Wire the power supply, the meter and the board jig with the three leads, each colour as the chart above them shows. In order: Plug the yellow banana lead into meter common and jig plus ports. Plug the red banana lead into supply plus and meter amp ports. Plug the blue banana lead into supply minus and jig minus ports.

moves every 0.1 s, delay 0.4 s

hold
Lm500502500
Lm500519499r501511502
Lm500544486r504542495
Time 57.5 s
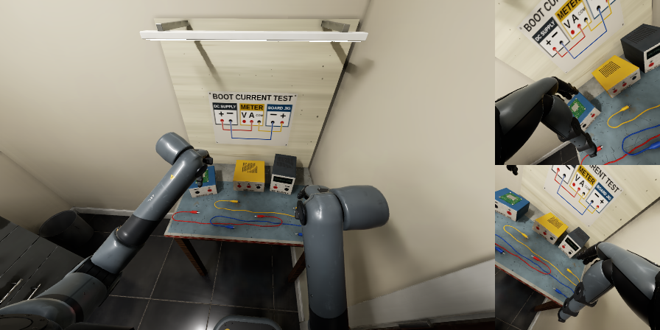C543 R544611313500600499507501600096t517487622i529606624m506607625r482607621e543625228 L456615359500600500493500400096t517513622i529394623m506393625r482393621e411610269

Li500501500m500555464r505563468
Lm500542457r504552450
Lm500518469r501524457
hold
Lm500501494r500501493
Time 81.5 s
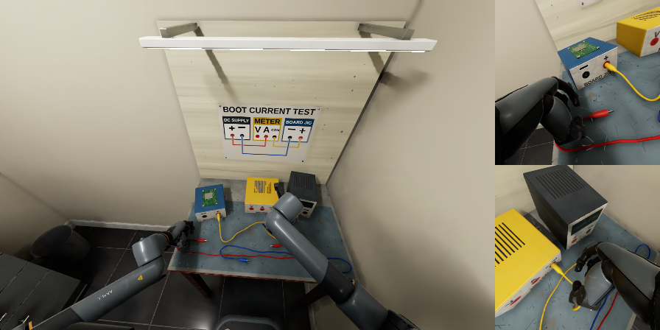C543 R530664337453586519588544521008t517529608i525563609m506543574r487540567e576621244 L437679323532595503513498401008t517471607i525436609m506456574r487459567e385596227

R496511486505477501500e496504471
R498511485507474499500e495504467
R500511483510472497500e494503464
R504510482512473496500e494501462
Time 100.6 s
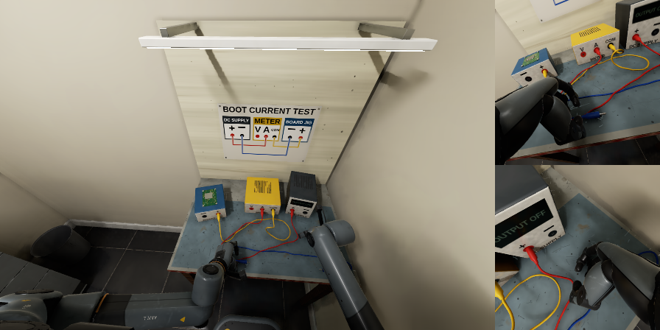C543 R560678320436576516575555537007t517530608i525564609m506544575r487540567e571623212 L487678301532595503515498401008t517471608i525437609m506456575r487460566e394604253

R522496470510479483500e494484465
R520495472509481483500e494484469
R518495476507484483500e494485473
R515495480506487485500e495487479
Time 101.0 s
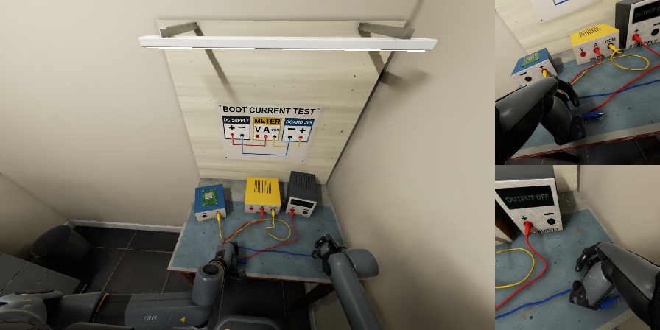C543 R570679305451586510563528572007t517530608i525564609m506544575r487540567e569617194 L487678301532595503515498401008t517471608i525437609m506456575r487460566e394604253

R512495485504489488500e496489484
R508497489502492492500e497492489
R505498494501496496500
hold
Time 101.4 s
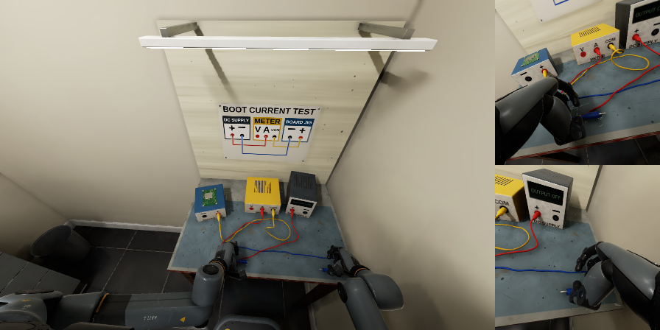C543 R579676295471595510547505588007t517530608i525564609m506544575r487540567e566611182 L487678301532595503515498401008t517471608i525437609m506456575r487460566e394604253

hold
R500500500500500500500
hold
R499500500 L501500499
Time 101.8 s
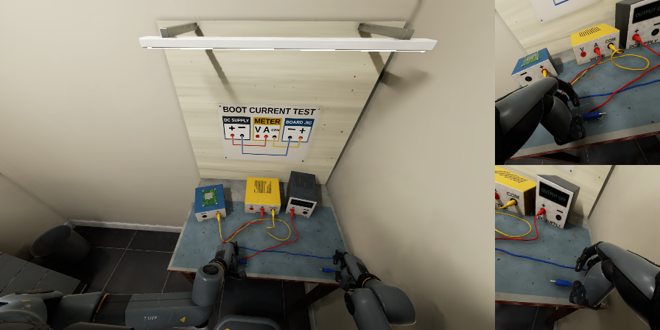C543 R581676291478597510540499592007t517530608i525564609m506544575r487540567e566608179 L487678301532595503515498401008t517471608i525437609m506456575r487460566e394604253

R496502500500500501500 L507503499
R493505501500499502500 L514506499500501500500
R493508501501498504500 L513509499501502500500
R494511501501497505500 L508512499500502500500
R496512501500497504500 L504511499500501500500
R498511501500498503500 L501507499
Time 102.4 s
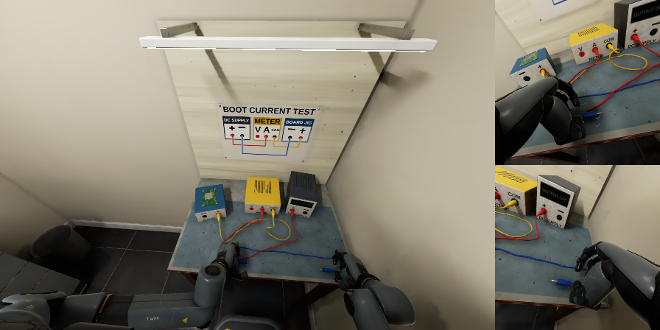C543 R580677291477597510540500592007t517530608i525564609m506544575r487540567e566609179 L491680301532595503514498401008t517471608i525437609m506456575r487460566e396606253

R499509500 L499504496e500500501
R500509500 L499502493
R500507500 L499501492
R500506500 L498501491
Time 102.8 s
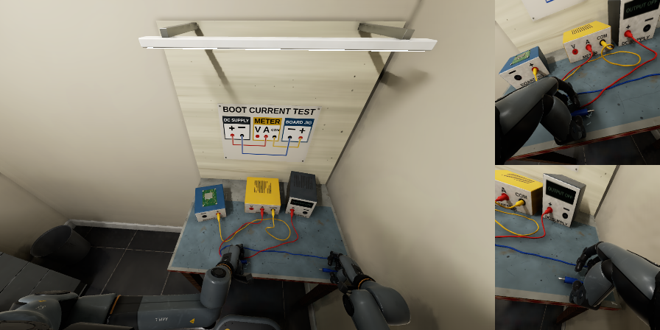C543 R578681292471595510536501593007t517530608i525564609m506544575r487540567e570609181 L493684300532595503513499401008t517471608i525437609m506456575r487460566e399608253

R500504500 L499501493
R500503500 L499503495
R500504500
R500504500 L500503499
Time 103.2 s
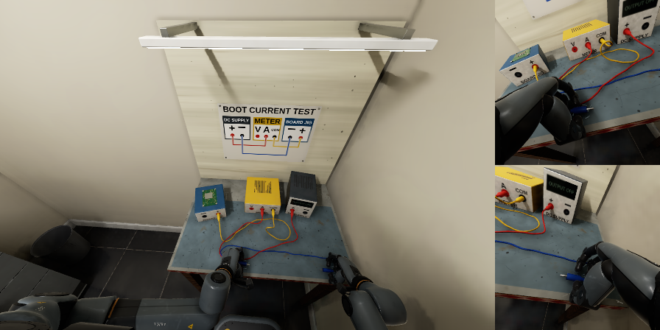C543 R578685292470595510536502593007t517530608i525564609m506544575r487540567e570609182 L492684297532595503513499401008t517471608i525436609m506456575r487460566e398608251

L500502500
hold
Rt500499500
hold
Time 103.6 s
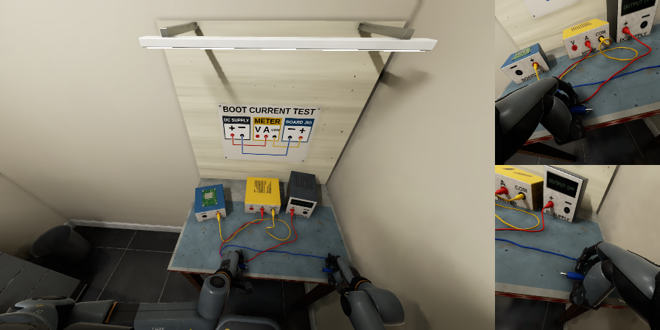C543 R578686292470595510536501593007t517530608i525564609m506544575r487540567e570610182 L492685296532595503513499401008t517471608i525437609m506456575r487460566e398608251

L500501500500501500500
L499501500500504500500
Rt500499501 L498501499499507501500
L498501499499509501500
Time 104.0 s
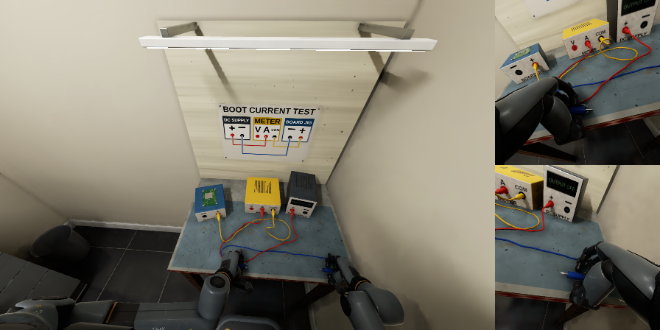C543 R578686292470595510536502593007t517530607i525564609m506544575r487540567e570610182 L492685296532595503513499401008t517471608i525437609m506456575r487460566e398608251

L498501500500508500500
L499501500500505500500
hold
Rt500498501 L500501499i500500501
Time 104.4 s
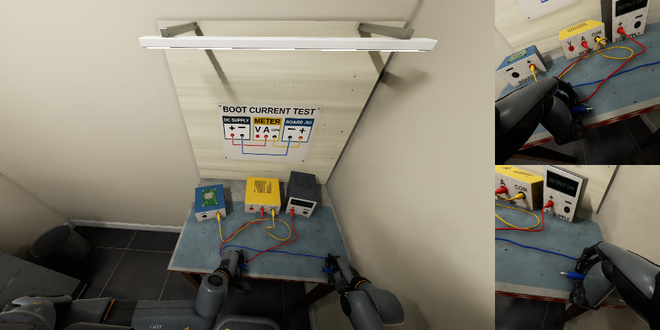C543 R578686292470595510536502593007t517530607i525564609m506544575r487540567e570610182 L491685296531595500504499400008t517471608i525436609m506456575r487460566e396606252

hold
Rt500501501i500497500 Lt500498500i500503501
Rt500504500i500495500 Lt500496500i500505500
Ri500495500 Li499505500
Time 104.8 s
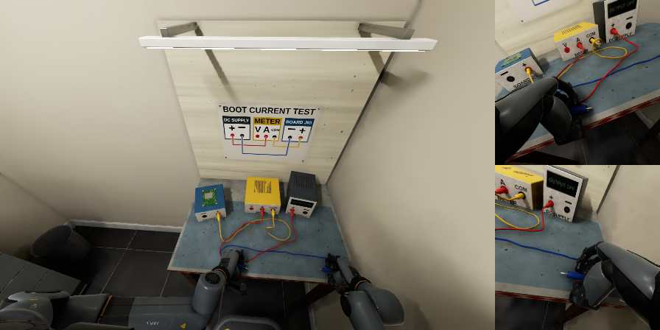C543 R578686292470595510536502593007t517530607i525564609m506544575r487540567e570610182 L491685296531595499499499400008t517471608i525436609m506456575r487460566e395605253

Ri500495500 Lt500497500i499506500
Rt500502500i500495500 Lt500498500i500505500
Rt500497500i500499499 Lt500498500i500506500
Rt500502499i500497498m500500499r500500499 Lt500500499i500502499
